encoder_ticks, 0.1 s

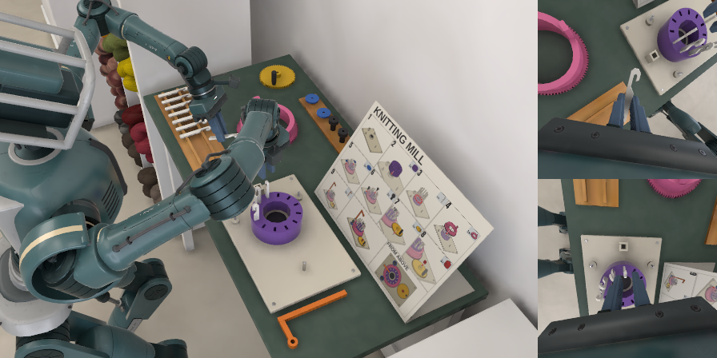R joints 122 11 -121 87 -56 62 -49, 487 0 155, 8 13 -99, 93 34 12, 17. L joints 109 62 -109 120 -81 59 16, 431 184 123, 20 -36 -91, -64 -75 16, 11. Torso joints 321. Base. Camera 184 -861 1143, 23 63 -74, 94 -34 0
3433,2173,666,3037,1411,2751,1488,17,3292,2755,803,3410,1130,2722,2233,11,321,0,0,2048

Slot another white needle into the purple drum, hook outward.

3407,2281,739,3114,1358,2676,1266,18,3254,2724,852,3374,1189,2666,2053,0,321,0,0,2048
